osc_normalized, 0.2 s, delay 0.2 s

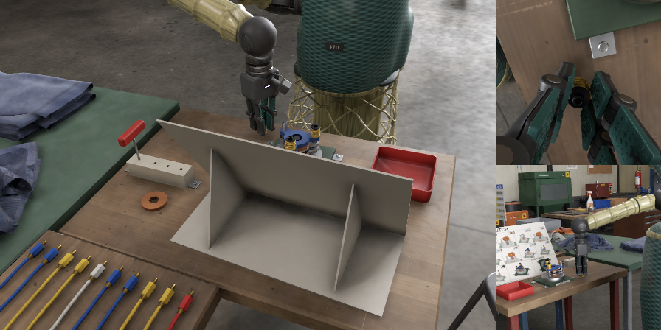R 659 -74 40, 0 0 -100, 86 -52 0, 18. Camera 1534 289 658, -71 -34 -62, -38 92 -7

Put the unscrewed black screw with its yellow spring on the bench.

[-0.001, -0.001, -0.007, 0.000, 0.000, 0.000, 0.43]
